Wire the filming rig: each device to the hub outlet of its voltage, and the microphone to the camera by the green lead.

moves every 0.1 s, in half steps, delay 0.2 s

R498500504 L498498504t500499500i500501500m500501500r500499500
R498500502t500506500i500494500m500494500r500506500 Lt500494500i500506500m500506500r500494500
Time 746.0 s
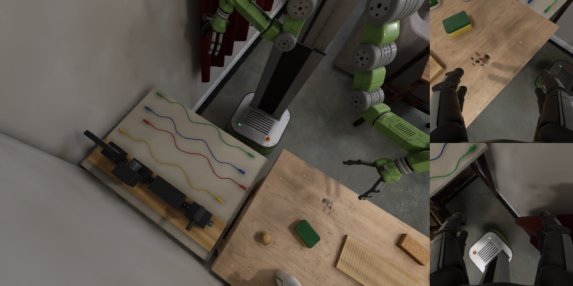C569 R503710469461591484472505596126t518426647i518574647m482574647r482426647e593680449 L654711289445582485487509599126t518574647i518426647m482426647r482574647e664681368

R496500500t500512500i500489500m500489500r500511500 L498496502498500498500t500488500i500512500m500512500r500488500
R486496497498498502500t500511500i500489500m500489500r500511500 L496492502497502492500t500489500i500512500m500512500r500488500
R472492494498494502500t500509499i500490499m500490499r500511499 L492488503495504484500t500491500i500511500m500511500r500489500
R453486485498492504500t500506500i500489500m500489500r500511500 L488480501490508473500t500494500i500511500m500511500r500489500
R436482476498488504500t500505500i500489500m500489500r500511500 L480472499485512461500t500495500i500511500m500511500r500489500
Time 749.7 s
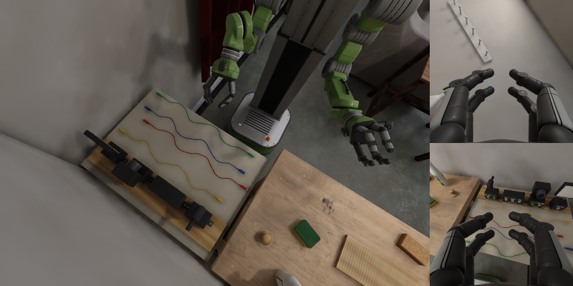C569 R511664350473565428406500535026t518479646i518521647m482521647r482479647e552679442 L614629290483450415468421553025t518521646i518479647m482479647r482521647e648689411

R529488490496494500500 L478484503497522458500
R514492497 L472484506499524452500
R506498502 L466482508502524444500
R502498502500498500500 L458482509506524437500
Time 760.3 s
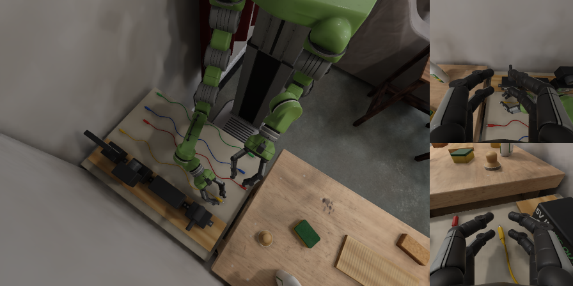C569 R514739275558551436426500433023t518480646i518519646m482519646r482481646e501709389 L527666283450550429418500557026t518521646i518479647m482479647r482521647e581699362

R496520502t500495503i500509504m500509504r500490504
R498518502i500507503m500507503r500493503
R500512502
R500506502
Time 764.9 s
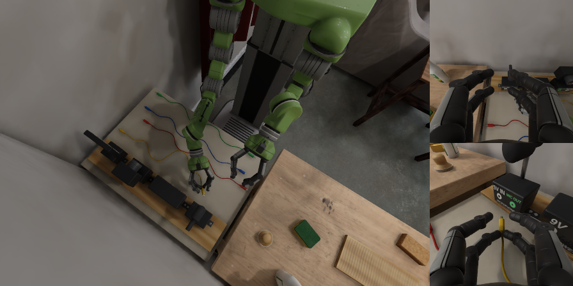C569 R494738287512551415401500487027t518479647i518521647m482509645r482492644e508725411 L527665283450550429418500557026t518521646i518479647m482479647r482521647e581699362

R446496538498558500500e520512523
R448494536498558500500
R452494529500552502500
R455496523500544502500
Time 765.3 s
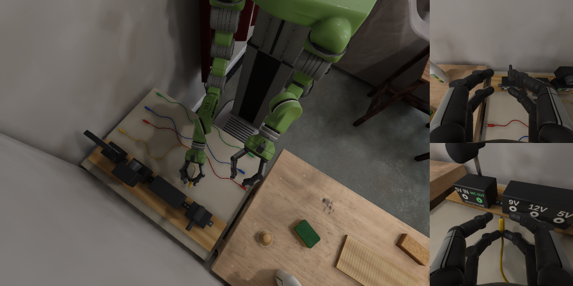C569 R481738295475550417404501529027t518479647i518521647m482509645r482492644e513728419 L527666283450550429418500557026t518521646i518479647m482479647r482521647e581699362

R463498515500532502500
R472500508500522500500
R482500501500512500500
R490498499
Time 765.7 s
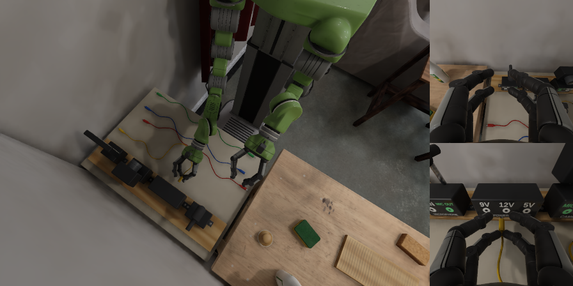C569 R472737300453550427416500555027t518479647i518521647m482509645r482492644e515728418 L527666283450550429418500557026t518521646i518479647m482479647r482521647e581699362

R496500500502502502500
R498500500
R500498500500500500500
hold
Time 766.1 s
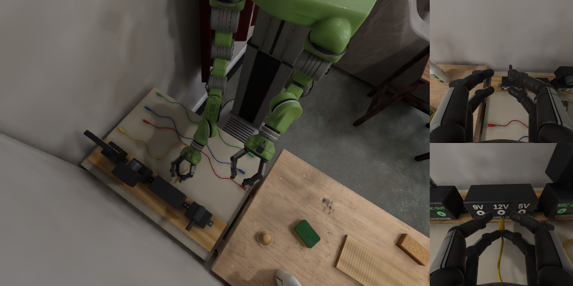C569 R469737299450550430418500558027t518479647i518521647m482509645r482492644e514727416 L527666283450550429418500557026t518521646i518479647m482479647r482521647e581699362

hold
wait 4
R498498500
R498498498502498498500
R498498498
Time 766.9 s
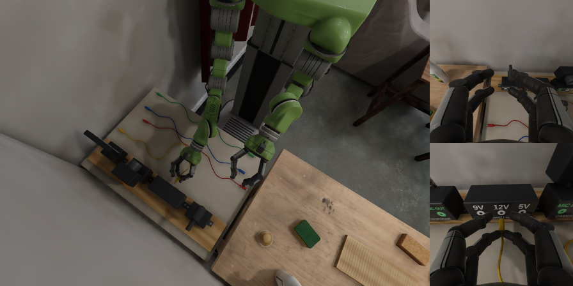C569 R469737299450550430418500558027t518479647i518521647m482509645r482492644e514727416 L527666283450550429418500557026t518521646i518479647m482479647r482521647e581699362

R496498496502500498500
R494500494
R494498494
R496498494
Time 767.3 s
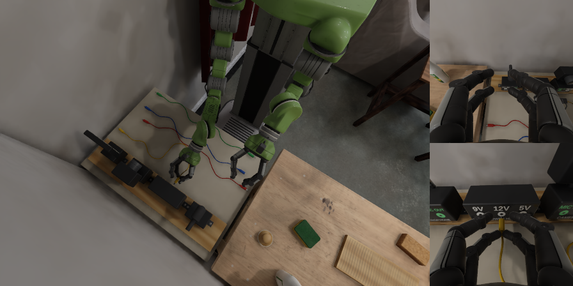C569 R468737298451552430418500557027t518479647i518521647m482509645r482492644e514726415 L527666283450550429418500557026t518521646i518479647m482479647r482521647e581699362

R495498492
R493498492
R491496491
R491498489
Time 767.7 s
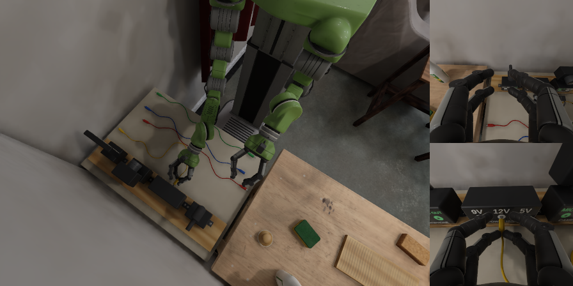C569 R467737296451552430418500557027t518479647i518521647m482509645r482492644e513726413 L527666283450550429418500557026t518521646i518479647m482479647r482521647e581699362

R491498487
R489498485
R487498483
hold
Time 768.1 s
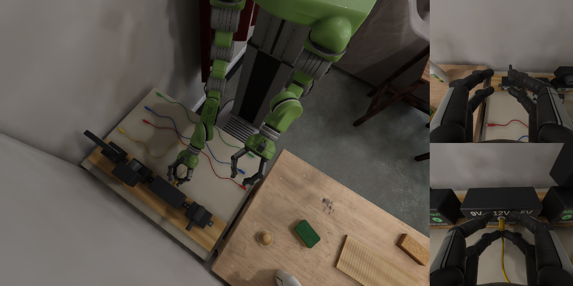C569 R467737295451553431418500557027t518479647i518521647m482509645r482492644e512725411 L527665284450550429418500557026t518521646i518479647m482479647r482521647e581699362

hold
R496500496
R498500500
R502500504
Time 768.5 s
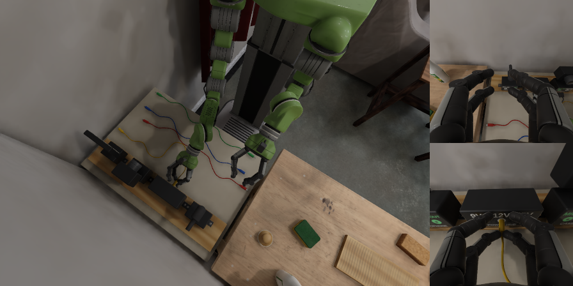C569 R466737294451553431418500557027t518479647i518521647m482509644r482492644e512724410 L527665283450550429418500557026t518521646i518479647m482479647r482521647e581699362

R505500508
hold
hold
hold
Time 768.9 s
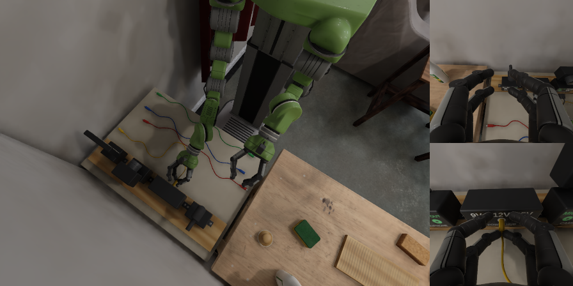C569 R466737295451552430418500557027t518479647i518521647m482509645r482492644e512725411 L527666283451550429418500557026t518521646i518479647m482479647r482521647e581699362

Rr500517491
Rm500483491r500515492
Rm500506500r500492502
Rm500516502r500480504
Rm500519502r500477504
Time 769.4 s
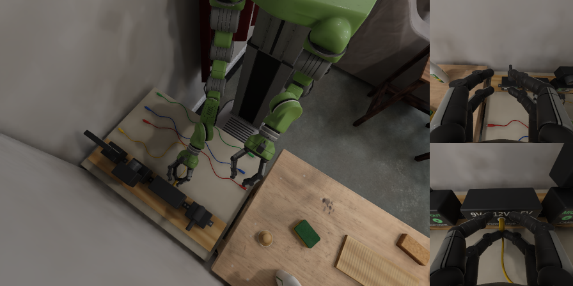C569 R467737295451552430418500557027t518479647i518521647m482508645r482494643e513725412 L527666283450550429418500557026t518521646i518479647m482479647r482521647e581699362

Rm500512502r500486503
Rm500502500r500498500
Rr500504500
R502496504m500497500
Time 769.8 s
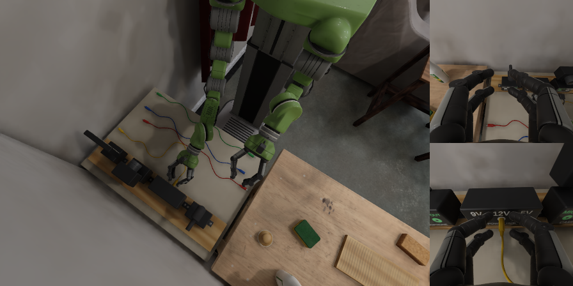C569 R467737295451552430418500557027t518479647i518521647m482524647r482475647e513725412 L527666283450550429418500557026t518521646i518479647m482479647r482521647e581699362

R505494508500498500500
R511492511
R521490517500492500500
R533490520502484500500
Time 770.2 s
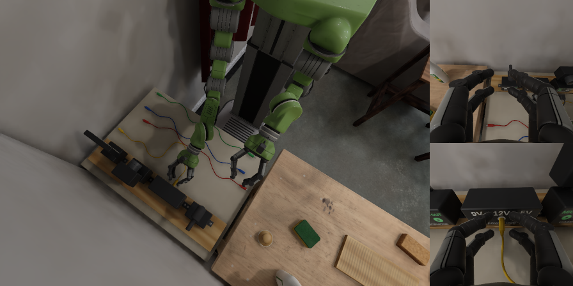C569 R467736296452552430418500557027t518479647i518521647m482522647r482478647e513725412 L527666283450550429418500557026t518521646i518479647m482479647r482521647e581699362

R550490521502474498500
R563492518502464498500
R575496515504454498500
R585498514504446498500
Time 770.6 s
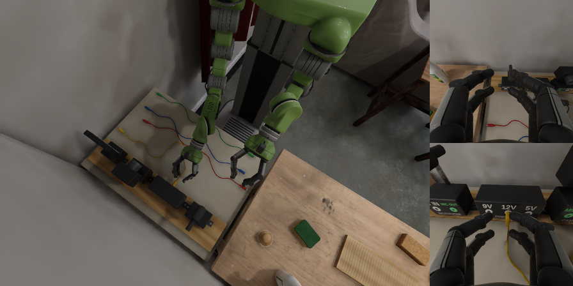C569 R475735299460553425412500547027t518479647i518521647m482521647r482479647e514727418 L527666283450550429418500557026t518521646i518479647m482479647r482521647e581699362

R589500514502442500500
R589500512498440500500
R589502512498440498500
R589504514498440498500
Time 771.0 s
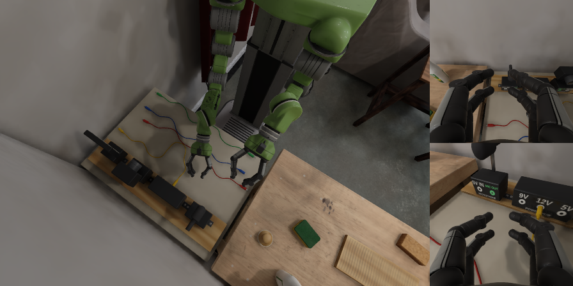C569 R493734302490555417401500511027t518479647i518521647m482521647r482479647e515728424 L527666283450550429418500557026t518521646i518479647m482479647r482521647e581699362

R591504514496438498500
R591502512496438496500
R589502512498440496500
R585502510498442498500
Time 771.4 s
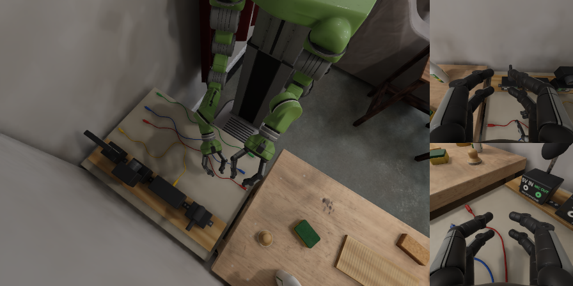C569 R514735305527553420405499467027t518479647i518521647m482521647r482479647e515728425 L527666283450550429418500557026t518521646i518479647m482479647r482521647e581699362

R579506511498446498500
R569510509500454496500
R553514508500466496500
R538516505500478498500
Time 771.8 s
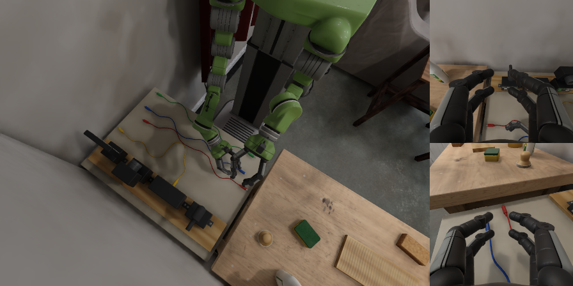C569 R533736307558551437427499432027t518479647i518521647m482521647r482479647e513726419 L527666283451550429418500557026t518521646i518479647m482479647r482521647e581699362

R522516505500488500500
R512514503500494500500
hold
R500502502
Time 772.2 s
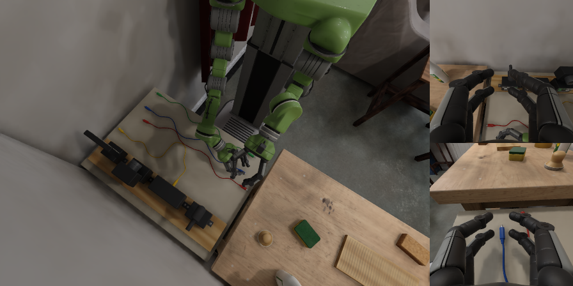C569 R543739309569550449440500420027t518479647i518521647m482521647r482479647e514725415 L527666283450550429418500557026t518521646i518479647m482479647r482521647e581699362

hold
R500500502
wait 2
R498500502t500502500i500499500m500499500r500501500
R496504502t500510497i500487496m500486495r500514495
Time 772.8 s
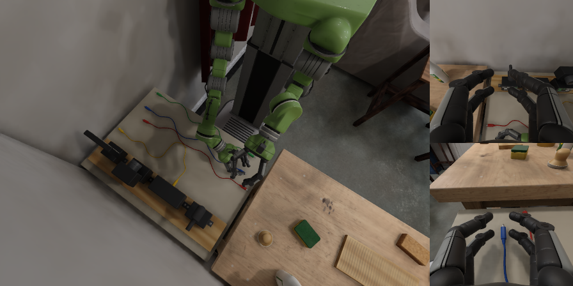C569 R543741309570550449441500419027t518479647i518521647m482521647r482479647e514726415 L527666283450550429418500557026t518521646i518479647m482479647r482521647e581699362

R494510502t500502500i500498500m500497500r500503500
R492516503500498500500t500506498i500492497m500492497r500509497
R494518502t500515494i500479491m500479491r500521491
R496518502t500499501i500502501m500503501r500497501
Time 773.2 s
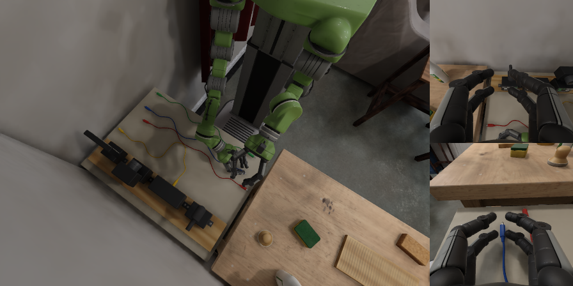C569 R542742309570550449441500419015t518484646i518515645m482514645r482486645e513726415 L527666283450550429418500557026t518521646i518479647m482479647r482521647e581699362

R498514502
R500512502i500512505m500512505r500488505
Rr500494502
Rr500496501
